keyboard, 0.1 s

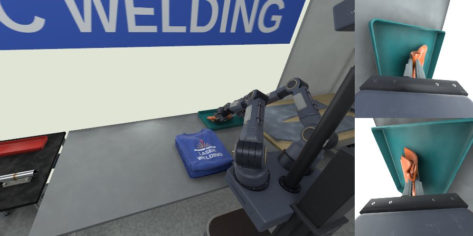R 498 738 1215, -47 74 48, 25 63 -73, 7. L 358 739 1169, -20 77 60, -24 -64 73, 7. Base. Camera 1614, 2 54 84, 100 -3 0

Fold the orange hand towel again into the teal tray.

R> d1 f5 s4 k1 x3 L> d1 f5 s4 k1 x2
